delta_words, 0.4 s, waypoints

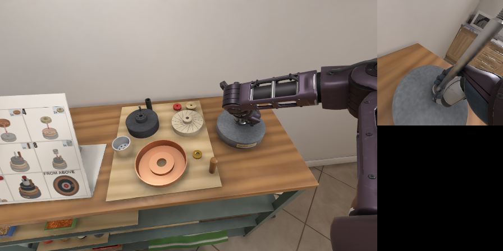R 192 468 442, -12 95 27, 97 5 24, 22, tips 9 22 104, 21 53 106, 6 59 105, -8 36 47, -18 35 43. Base. Camera 528, 0 75 66, 100 0 0

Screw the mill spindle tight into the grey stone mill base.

R right 2 down 1 near 2 cw 9 close 22t511522493i497488495m499488496r500500500l500500500 B500500500
